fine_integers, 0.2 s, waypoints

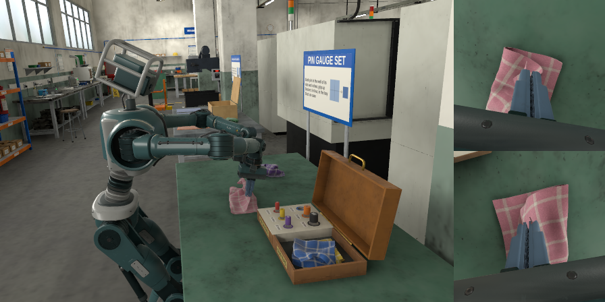R 476 -101 76, -19 0 -98, -98 1 19, 2. L 489 131 78, -19 1 -98, 98 -2 -19, 2. Base. Camera 208 -1462 634, 13 96 -26, 99 -15 -5
47561,-10062,7570,21152,-21320,-2005,208,48909,13148,7786,-21398,-20888,1949,164,0,0,0

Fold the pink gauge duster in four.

48311,-10320,6463,20856,-21221,-2246,46,49863,12959,6680,-21354,-20659,2199,0,1,29,0
